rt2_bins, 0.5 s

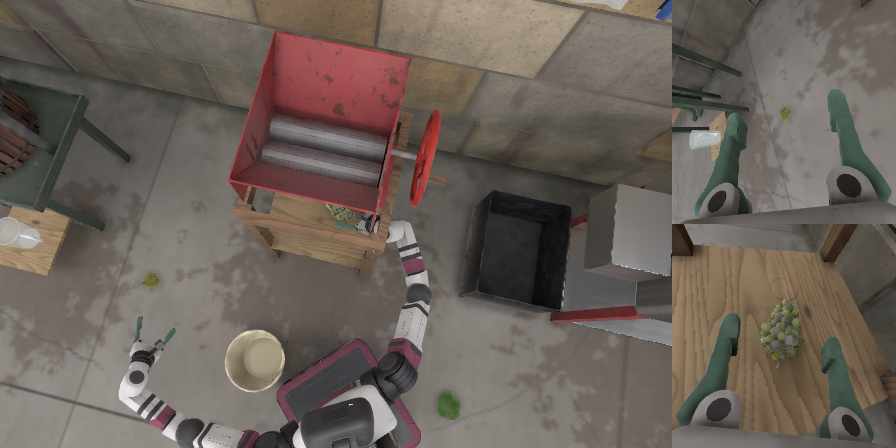R 613 -385 358, 76 31 -58, 38 -92 0, 100. L 612 400 388, 68 -40 -61, -72 -52 -46, 100. Camera 268 -126 1916, 21 -12 -97, -53 -85 -1

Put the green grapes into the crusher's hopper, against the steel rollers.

0 156 136 91 129 128 125 0 128 128 128 128 128 128 0
